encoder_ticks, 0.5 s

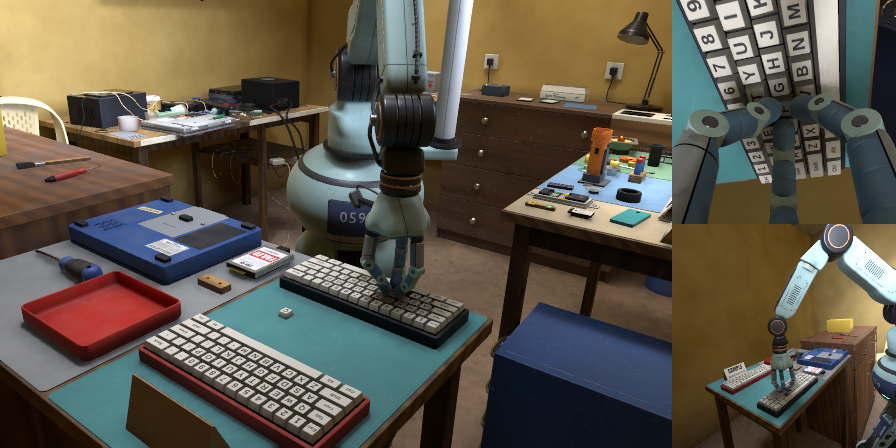R joints -2 34 106 0 33 -97, 473 14 870, 0 0 -100, -16 99 0, 8, tips 0 -11 147, 12 7 147, -10 6 147. Torso joints 286. Base. Camera 1238 -121 1257, -93 5 -35, 5 100 3
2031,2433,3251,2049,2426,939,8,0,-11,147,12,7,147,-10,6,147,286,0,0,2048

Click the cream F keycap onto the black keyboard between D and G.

2031,2440,3249,2049,2421,939,0,0,-4,146,5,3,145,-2,2,145,286,0,0,2048
